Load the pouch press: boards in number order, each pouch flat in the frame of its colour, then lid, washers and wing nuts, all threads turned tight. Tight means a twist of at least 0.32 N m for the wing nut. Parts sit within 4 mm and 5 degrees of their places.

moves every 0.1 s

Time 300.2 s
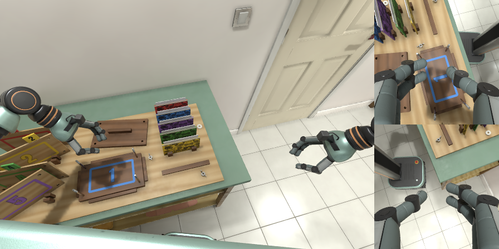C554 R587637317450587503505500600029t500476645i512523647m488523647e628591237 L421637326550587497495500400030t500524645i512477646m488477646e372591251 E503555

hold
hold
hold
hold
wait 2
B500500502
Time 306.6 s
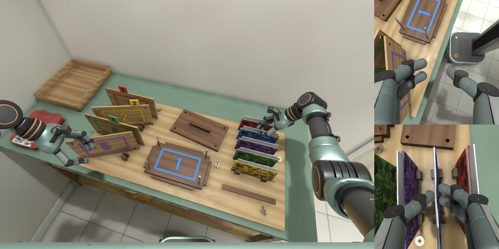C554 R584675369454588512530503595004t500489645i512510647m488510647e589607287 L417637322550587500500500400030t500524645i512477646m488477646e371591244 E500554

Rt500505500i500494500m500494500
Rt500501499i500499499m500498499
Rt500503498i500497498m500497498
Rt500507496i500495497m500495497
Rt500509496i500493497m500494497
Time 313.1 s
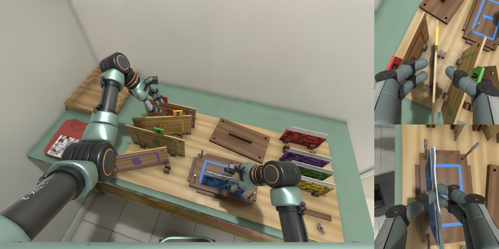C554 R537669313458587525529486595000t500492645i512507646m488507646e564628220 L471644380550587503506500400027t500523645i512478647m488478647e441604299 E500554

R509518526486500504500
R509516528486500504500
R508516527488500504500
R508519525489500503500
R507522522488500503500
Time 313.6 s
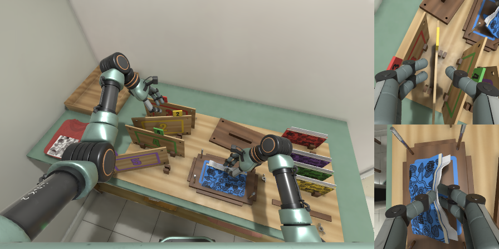C554 R541679326452587504529511595000t500492645i512507646m488507646e570630244 L471644379550587503506500400027t500523645i512478647m488478647e441604298 E500554

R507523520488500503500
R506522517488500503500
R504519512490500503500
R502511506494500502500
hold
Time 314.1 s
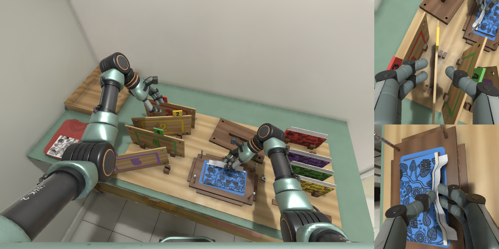C554 R544690334447584487527531591000t500492645i512507646m488507646e570626263 L471644379550587503506500400027t500523645i512478647m488478647e441604298 E500554

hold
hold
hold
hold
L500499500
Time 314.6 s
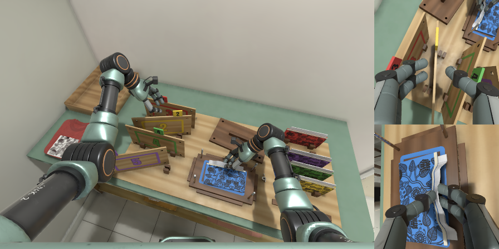C554 R544690334447584488527531591000t500492645i512507646m488507646e570626263 L471644379550587503506500400027t500523645i512478647m488478647e441604298 E500554

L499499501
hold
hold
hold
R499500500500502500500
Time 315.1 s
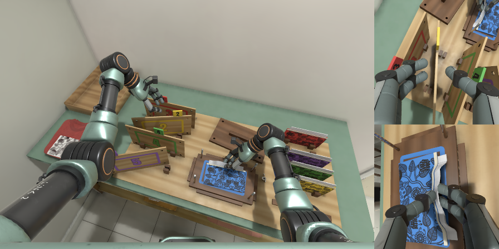C554 R544690334447584488527531591000t500492645i512507646m488507646e570626263 L471644380550587503506500400027t500523645i512478647m488478647e441603299 E500554

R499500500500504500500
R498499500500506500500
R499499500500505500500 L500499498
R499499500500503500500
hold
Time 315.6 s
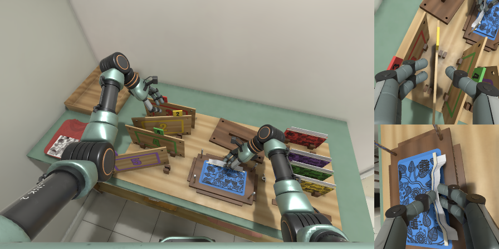C554 R543690335446584491534531589000t500492645i512507646m488507646e570626261 L471644380550587503506500400027t500523645i512478647m488478647e441604299 E500554

hold
hold
L500508499
L499518498t500496500i500504500m500504500
L499527498t500496499i500503499m500503499
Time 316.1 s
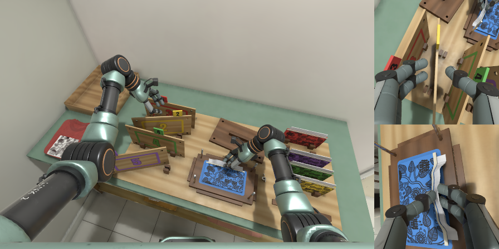C554 R543690335446584491534531589000t500492645i512507646m488507646e570626261 L471648380550587503505500400026t500522645i512479647m488479647e441604298 E500554

L499530499t500486495i500511496m500511496
L499531499t500497499i500503499m500503499
L499530498t500489496i500509497m500509497
L500527498t500505503i500497502m500497502
L500520499t500497500i500503500m500503500
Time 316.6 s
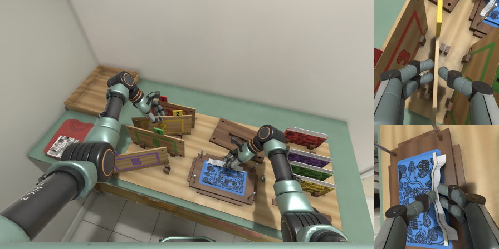C554 R543690335446584491534531589000t500492645i512507646m488507646e570626261 L470664380550587503506500400007t500511642i512488644m488488644e441604299 E500554

L500511499t500507503i500495502m500495502
L500503498
hold
L500499498t500497501i500502501m500502501
hold
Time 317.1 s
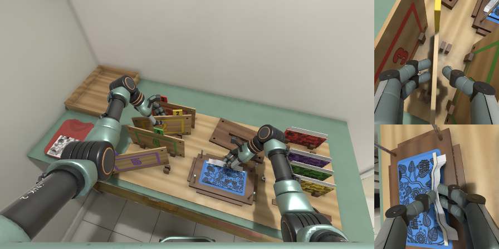C554 R543690335446584491534531589000t500492645i512507646m488507646e570626261 L471667380550587503506500400017t500517645i512483646m488483646e441603299 E500554

Lt500495500i500504500m500504500
Lt500495500i500505500m500505500
Lt500495500i500505500m500505500
Lt500495500i500505500m500505500
Ri500492496m500496498 Lt500497500i500505500m500505500
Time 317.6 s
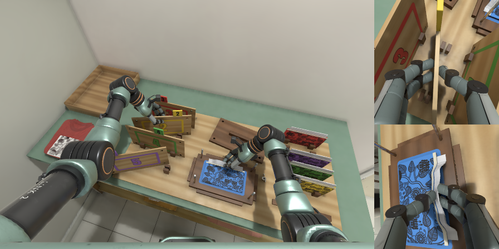C554 R543690335446584491534531589000t500492645i512507646m488507646e570626261 L471667380550587503506500400004t500510646i512489647m488489647e441603299 E500554

Lt500494497i500505498m500505498
Lt500482490i500513493m500513493
Lt500472482i500521488m500521488
Lt500470480i500523487m500523487
hold
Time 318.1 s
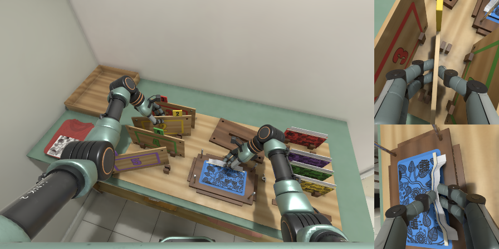C554 R543690335446584491534531589000t500492645i512507646m488507646e570626261 L471668380550587503506500400000t500508645i512491646m488491646e441603299 E500554

hold
hold
hold
L500497498
hold
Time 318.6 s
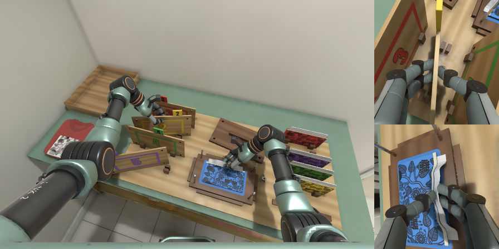C554 R543690335446584491534531589000t500492645i512507646m488507646e570626261 L471667379550587503506500400000t500508644i512491646m488491646e441603299 E500554

hold
L500498498
hold
Rt500505498i500495498m500497499 L500496498
Rt500502499i500498499m500499499 L500487498
Rt500499500i500501500m500501500 L500477498
R500499498t500498500i500502500m500502500 L499465497501501500500
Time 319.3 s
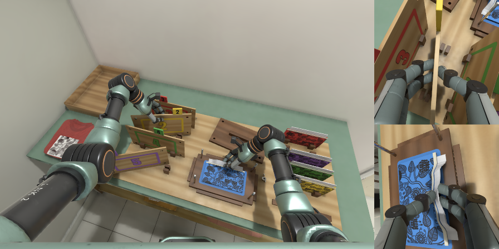C554 R543690335446584491534531589000t500491645i512508647m488508646e570626261 L471663379550587503506500400000t500508644i512491646m488491646e441605298 E500554

Rt500496500i500503500m500503500 L499458495503501500500
Rt500495500i500504500m500504500 L500461490507500500500
R500498499t500494500i500505500m500505500 L500467485511500499500
R502495505501500500500t500497500m500504500 L500470480514500499500
R504489513502500499500m500503500 L499470479517500500500
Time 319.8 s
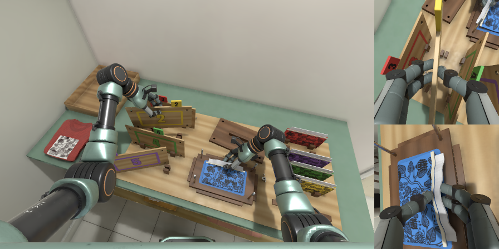C554 R544689335446584492534531589011t500485645i512513647m488513646e571626262 L470644374550585516505515401000t500507644i512491646m488491646e441614287 E500554

R505474511506500498500 L500470478518500500500
R506459502511499497500t500497500i500503500m500504500 L500470478517500499500
R512453494511498497500i500504500 L500473480515501499500
R519454491508497497500 L500478484512501500500
R519463493505496499500 L500486491507500500500t500472482i500524487m500524487
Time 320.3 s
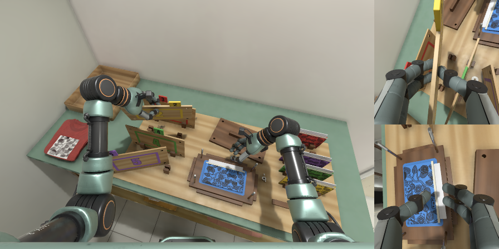C554 R550670338451587503533515593018t500482645i512517647m488517646e578626257 L470631365550577539505542410000t500507644i512491646m488491646e441623272 E500554

R515473496503497500500 L501494497
R508486498501498500500t500499501
hold
hold
R499498498 L499498497501500500500
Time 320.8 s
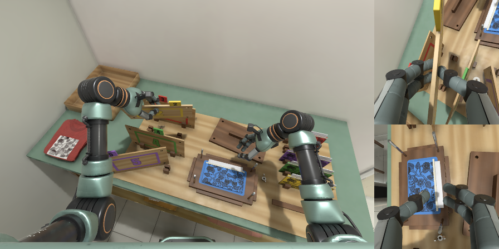C554 R553663336451587504530513594020t500481646i512518647m488518646e583625255 L471630364550576541505544410000t500507644i512491646m488491646e441624271 E500554

hold
hold
B499494498
L499499500 B496482495
B492467490
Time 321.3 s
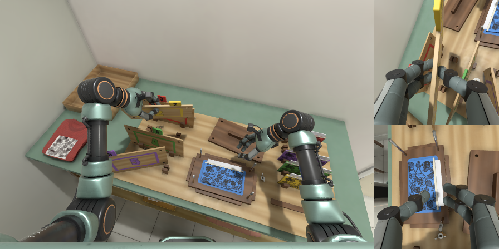C554 R554663336451587504530513594020t500481646i512518647m488518646e586625255 L471630364551576541506545411000t500507644i512491646m488491646e444624270 E500554

B489455486
L510496496 B487447483
B485440481
B485441482
B486446483
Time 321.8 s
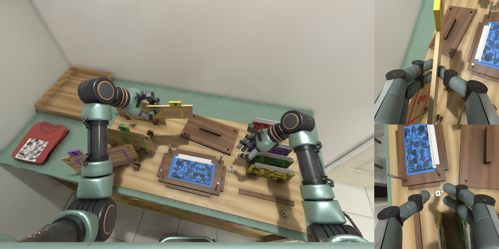C554 R553663336451587504530513594020t500481646i512518647m488518646e582625255 L470629364550576541505545411000t500507644i512491646m488491646e440624271 E500554

B489456486
B492468490
B496483494
hold
hold
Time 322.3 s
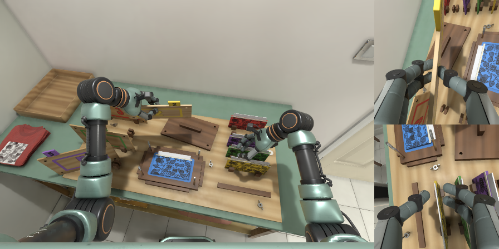C554 R552663337450587504530513594020t500481646i512518647m488518646e580625256 L469629365550576541505545411000t500507644i512491646m488491646e438624271 E500554

hold
hold
hold
hold
hold
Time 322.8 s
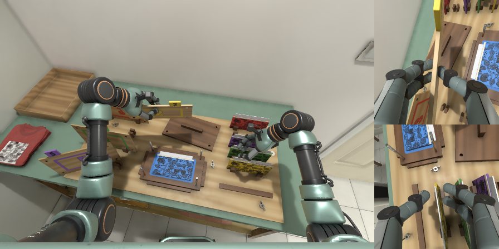C554 R553663336451587504530513594020t500481646i512518647m488518646e583625255 L470629364550576541505545411000t500507644i512491646m488491646e441624271 E500554

hold
hold
hold
R507500496501498499500 L501506490506501499500
R517501493503496499500 L504515480514502498500t500473483
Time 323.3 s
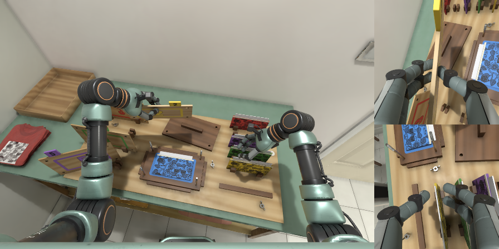C554 R555663336451587504529512595020t500481646i512518647m488518646e584625255 L471631363551575543505547412000t500507644i512491646m488491646e441625268 E500554

R525502490505494499500 L507526468522503498500
R527501489505494498500 L508529462526504497500
R523501490504495498500 L508530461527504497500
R517501493503496499500 L506530465526503497500
R508501497 L504526472522502497500
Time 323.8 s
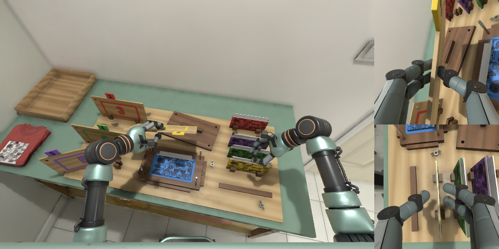C554 R566664333453588506520505598020t500481646i512518647m488518646e596621250 L475645347557548567503580440000t500507644i512491646m488491646e441630230 E500554

L503523476519502497500
R500499501500500499500 L503519479517502498500
L503518479516502499500
L504516479515502499500
L504516480515502498500
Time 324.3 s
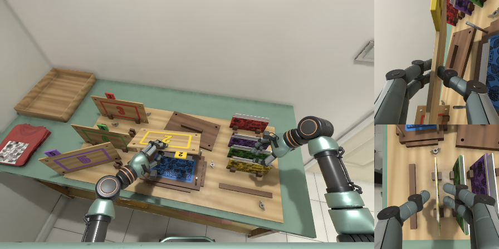C554 R567664332453588506520504598020t500481646i512518647m488518646e596620250 L477656336561524575505594466000t500507644i512491646m488491646e441626213 E500554

L504517480515503498500
L503517480515503498500
L503517481515502498500
R499499499 L503517480516502498500
L503515482515502499500
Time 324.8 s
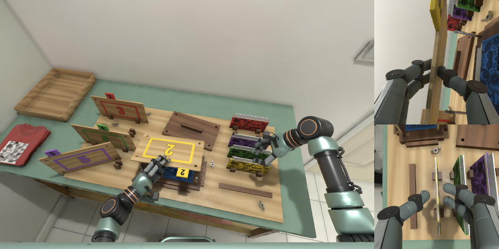C554 R567664332453588506520504598020t500481646i512518647m488518646e596620250 L479665325565502576508599491000t500507644i512491646m488491646e441625211 E500554

L503513484513501499500
L502507490508501499500
hold
Lt500473484i500525486
hold
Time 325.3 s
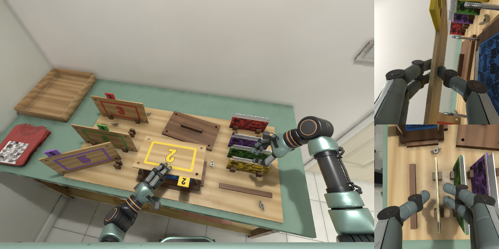C554 R567664332453588505520504598020t500481646i512518647m488518646e596620250 L480669321566492575509600503000t500507644i512491646m488491646e441626213 E500554

hold
L499499499501500500500
L499502499502500500500
L500507499503500500500
L500510499504499500500
L500510499
